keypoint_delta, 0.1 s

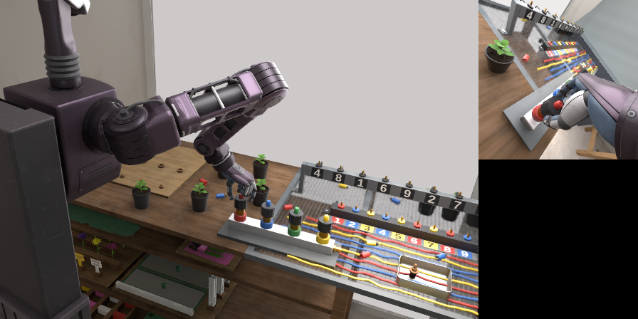R 37 656 1053, 0 100 0, 100 0 -7, 27, tips 14 12 104, 13 67 105, 6 37 55, -8 35 48, -18 34 44. Base. Camera 773, 2 45 89, 100 -5 0

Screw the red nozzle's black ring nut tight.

R500500499499499477501499522t499499500i500500500m500500505r500499503l500499505 B500500500
